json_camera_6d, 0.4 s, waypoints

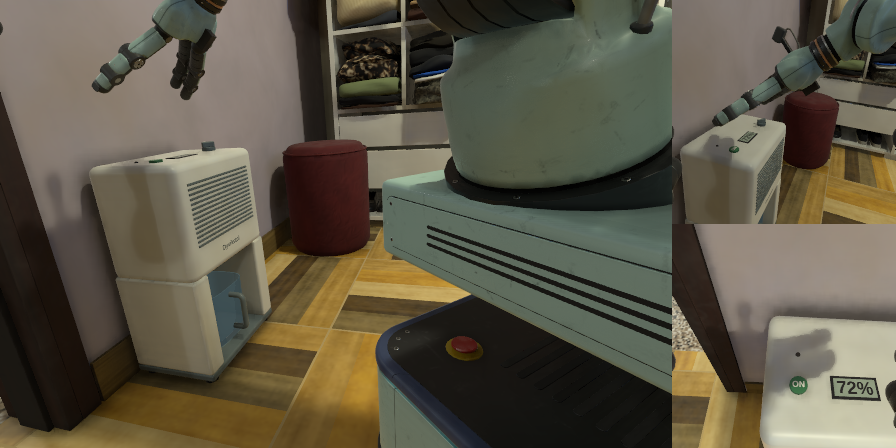R -336 -252 653, -69 59 42, 29 -31 91, 152, tips 0 -92 177, 15 91 178, -15 90 178. L -264 -232 348, 0 -24 97, 97 -22 -5, 152, tips 0 92 177, 15 -91 178, -15 -91 178. Camera 579, -7 -95 -30
{"right": {"position": [-0.336, -0.252, 0.653], "rotation": [-0.664, -0.746, -0.045, 0.287, -0.310, 0.907], "gripper": 0.152, "thumb": [0.000, -0.092, 0.177], "index": [0.015, 0.091, 0.178], "middle": [-0.015, 0.090, 0.178]}, "left": {"position": [-0.264, -0.232, 0.348], "rotation": [-0.224, -0.947, -0.230, 0.974, -0.218, -0.053], "gripper": 0.152, "thumb": [0.000, 0.092, 0.177], "index": [0.015, -0.091, 0.178], "middle": [-0.015, -0.091, 0.178]}}

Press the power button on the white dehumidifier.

{"done": true}
